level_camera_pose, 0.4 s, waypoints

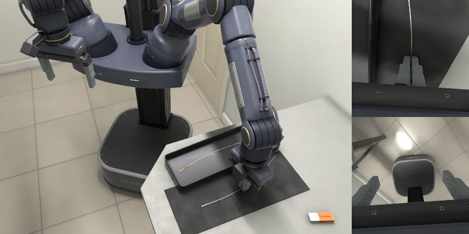R -280 490 605, 0 100 0, -97 0 26, 110. L 186 717 418, 0 100 0, 54 0 -84, 1. Camera 731, 0 73 69, 100 0 0
R430623401500600500403500526110 L546679354500600500554500416001

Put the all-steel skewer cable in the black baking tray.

L546665356500600500554500416000
